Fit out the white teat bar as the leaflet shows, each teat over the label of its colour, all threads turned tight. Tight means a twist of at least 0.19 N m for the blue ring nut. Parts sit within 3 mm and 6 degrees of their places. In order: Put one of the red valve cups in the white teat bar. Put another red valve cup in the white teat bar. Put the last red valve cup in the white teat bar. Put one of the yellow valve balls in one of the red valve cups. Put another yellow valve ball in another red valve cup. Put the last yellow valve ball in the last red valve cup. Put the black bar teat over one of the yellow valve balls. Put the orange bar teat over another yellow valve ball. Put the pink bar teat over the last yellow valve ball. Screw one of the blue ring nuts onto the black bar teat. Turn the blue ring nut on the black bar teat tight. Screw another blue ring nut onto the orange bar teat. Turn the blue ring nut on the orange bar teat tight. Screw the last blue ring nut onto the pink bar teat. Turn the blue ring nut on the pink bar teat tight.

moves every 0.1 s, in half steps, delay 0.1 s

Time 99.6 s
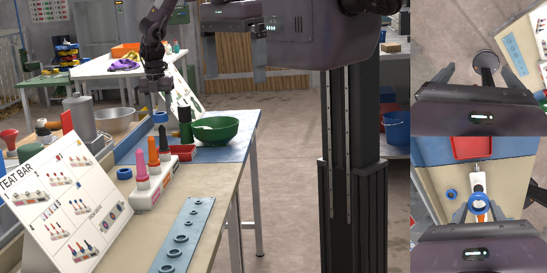C517 R450613693500600500598500481053e493480681 L507549479500600500437500577110e582469476

R503516499
R503536499
R503560499
R502576501
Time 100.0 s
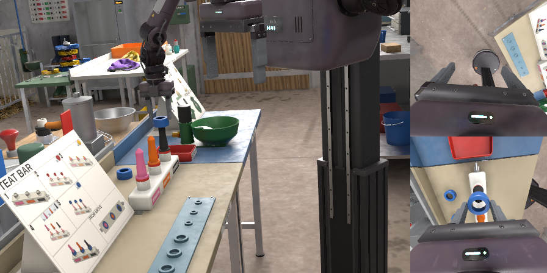C517 R450618693500600500598500481053e491483682 L507549479500600500437500577110e582469476

R502580501e467562510
R503572499
R503552499
R504536500
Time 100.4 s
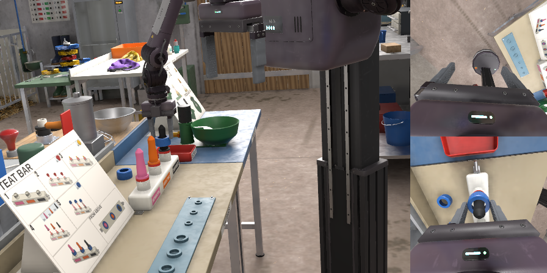C517 R449635693500600500598500481053e484496683 L507549479500600500437500577110e582469476

R504526500
R504522498
R503512499
hold
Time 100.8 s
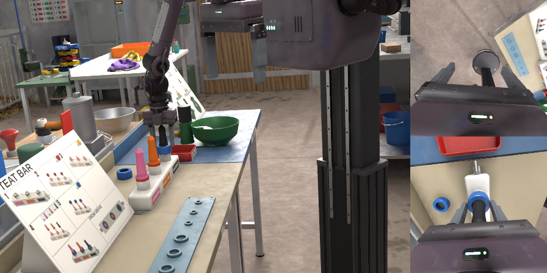C517 R450641693500600501598500481053e480502683 L507549479500600500437500577110e582469476

hold
R502502497499528502500
R502502497499558502500
R502502497499580502500
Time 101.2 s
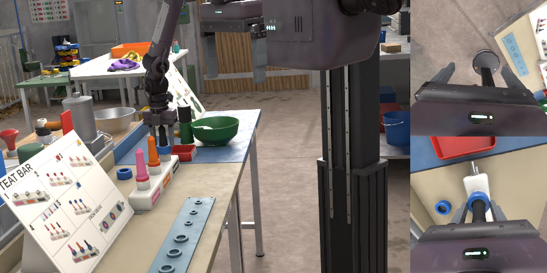C517 R450641693500600500594500467053e480502683 L507549479500600500437500577110e582469476

R502502497499596502500
R504502498499604502500e512512510
R504502498502606501500
R504502498502606501500
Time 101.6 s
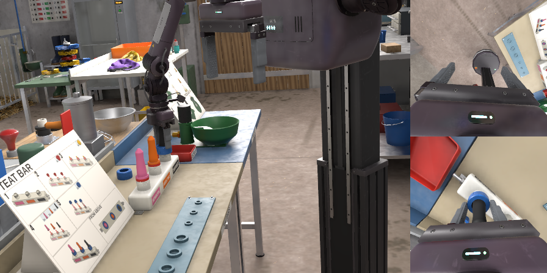C517 R450641693500600500540500408053e483503685 L507549479500600500437500577110e582469476

R504502498500604500500
R504502498500604500500
R504502498500606500500e513512509
R504502498500604500500
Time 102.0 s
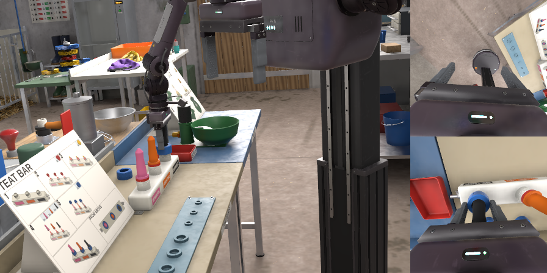C517 R450641693500600500463500407053e485504686 L507549479500600500437500577110e582469476

R504502498500604500500
R504502498501606498500
R504502498501606498500e513514509
R504502498500604500500
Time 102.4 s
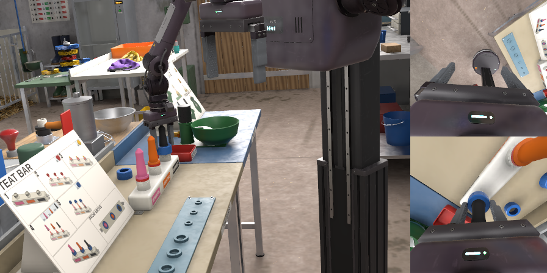C517 R450641693500600500408500461053e489506688 L507549479500600500437500577110e582469476

R504502498498604499500
R504502498498606499500
R505502496500606500500e518516509
R505502496498604499500
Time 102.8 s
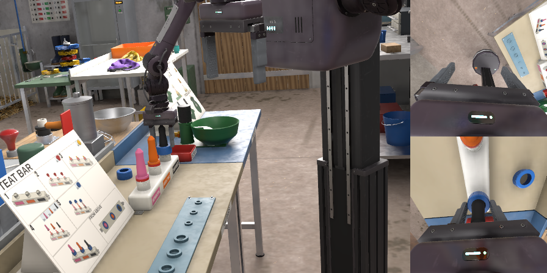C517 R450642693500600500408500538053e492509690 L507549479500600500437500577110e582469476

R505502496498604499500
R505502496498606499500e522526510
R505502496498606499500
R505502496498606499500
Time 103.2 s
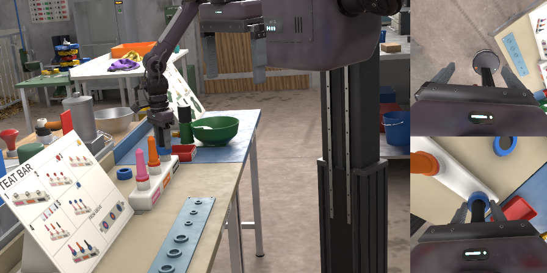C517 R450642693500600500453500588053e496512692 L507549479500600500437500577110e582469476

R505502496498604499500
R505502496497604501500
R505504496497598501500e527532506
R505504496498562499500
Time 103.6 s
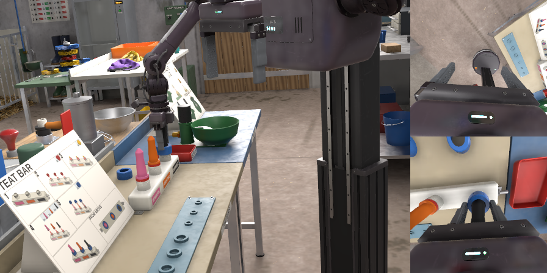C517 R450642693500600500537500593053e502518694 L507549479500600500437500577110e582469476

hold
R505502496497504501500
hold
hold
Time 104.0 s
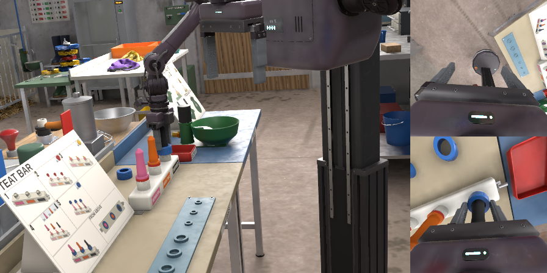C517 R450642693500600500546500589053e503519694 L507549479500600500437500577110e581469476

R503498499500500500500
hold
hold
hold
R503498499500500500510
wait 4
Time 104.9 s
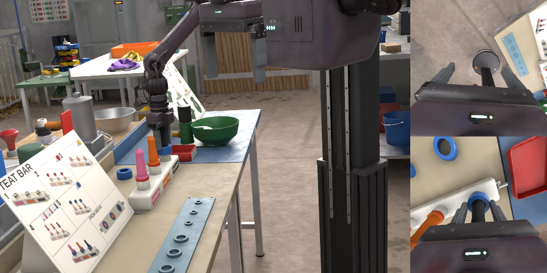C517 R450642693500600501545500589059e503519694 L507549479500600500437500577110e582469476

hold
R503498499500498500500
R504500498499478502500
R502502497497450501500
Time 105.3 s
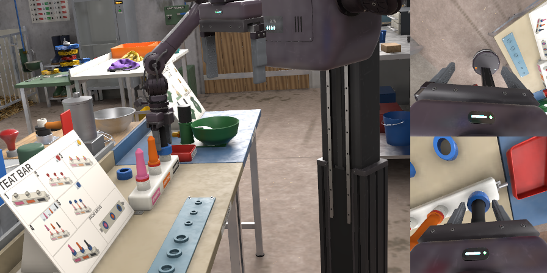C517 R450642693500600500539500592063e503519694 L507549479500600500437500577110e582469476

R504502498500424500500
R501498498500404500500
R502498501500394500500e472480492
R502498501500392500500
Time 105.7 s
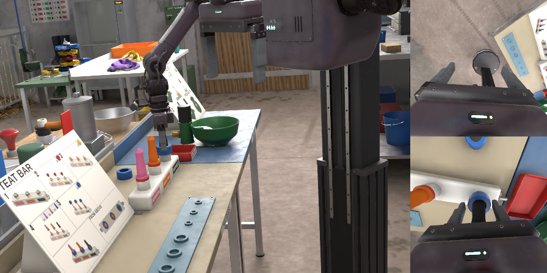C517 R450642693500600500472501596063e497514692 L507549479500600500437500577110e582469476

R502496501500392500500
R503498499499392502500
R503498499499390502500e479486491
R502498501502392501500
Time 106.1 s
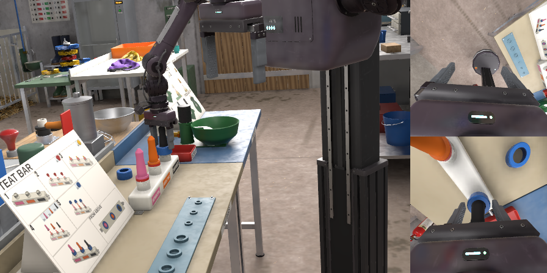C517 R449642693500600499415501553063e493510691 L507549479500600500437500577110e582469476

R502498501502392501500
R503498499500392500500
R503498499500392500500e484494492
R503498499499392502500
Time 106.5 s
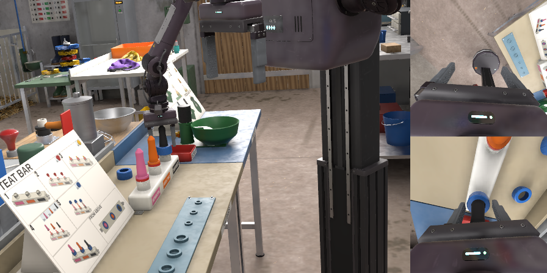C517 R449642693501600500407501463063e488507688 L507549479500600500437500577110e582469476

R503498499499392502500
R503498499500392500500
R503498499500392500500e490494493
R502498501500390500500
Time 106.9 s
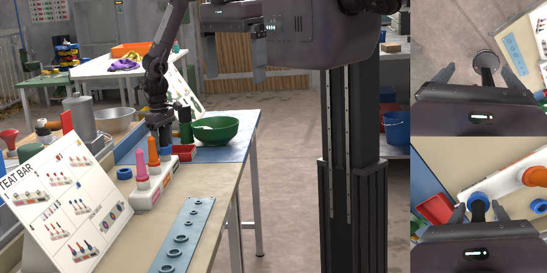C517 R450642693501600500464500407063e485505686 L507549479500600500437500577110e582469476

R502498501500390500500
R503498499500394500500
R503498499499412502500
R502498501499434502500
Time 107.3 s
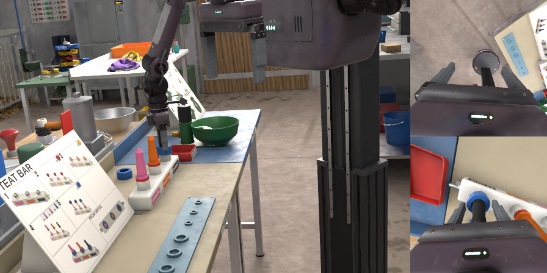C517 R449642693500600500539500408063e482504684 L507549479500600500437500577110e582469476

R502498501500462500500
R503498499
hold
hold
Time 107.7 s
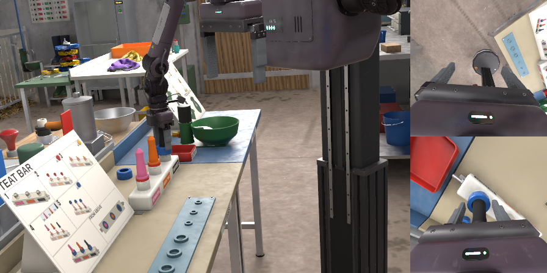C517 R449642693500600500554500416063e481503684 L507549479500600500437500577110e582469476

R503498499500500500481
hold
hold
hold
hold
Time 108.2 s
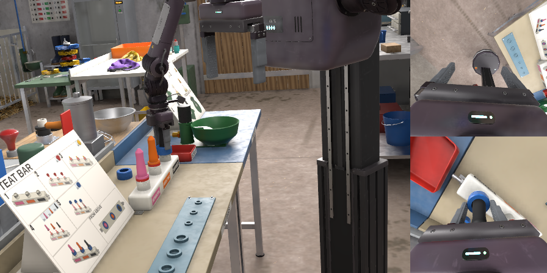C517 R449642693501600500554500416052e481503684 L507549479500600500437500577110e582469476

hold
R502498501499502502500
R502498501499522502500
R502498501500550500500e510504507
R503498499500576500500
